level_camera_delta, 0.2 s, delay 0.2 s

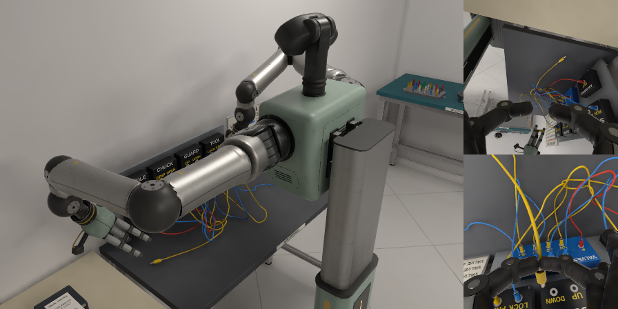R -20 812 1428, -24 96 11, -69 -9 -71, 0, tips 0 -11 129, 23 81 144, 0 5 131, -23 81 143. L -330 747 928, 30 83 47, -84 0 54, 17, tips 0 18 128, 23 -100 131, 0 -16 131, -23 -100 131. Base. Camera 1077, -1 47 88, 100 2 0

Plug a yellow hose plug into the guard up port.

R403518499487497517500t500506496i500498501m500490494r500498501 L500500501500500500501t500500500i500497497m500499500r500497497 B500500500
